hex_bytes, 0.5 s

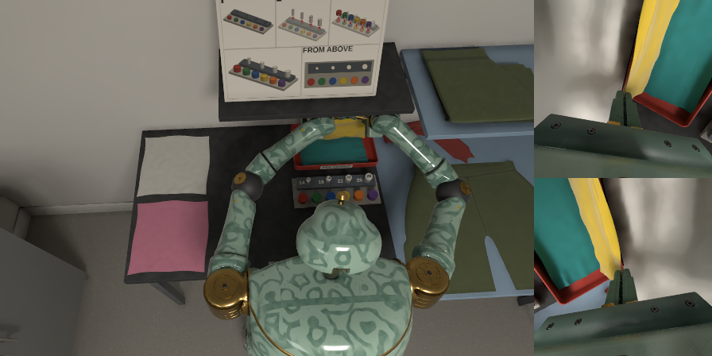R 353 1043 777, -3 80 61, -4 -61 79, 2. L 160 1044 768, -2 80 60, 4 60 -80, 2. Base. Camera 1197, 0 89 46, 100 0 0

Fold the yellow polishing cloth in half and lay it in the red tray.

7FF8EE85968480A7F8F697FA71385B9647FD807FC3800800800
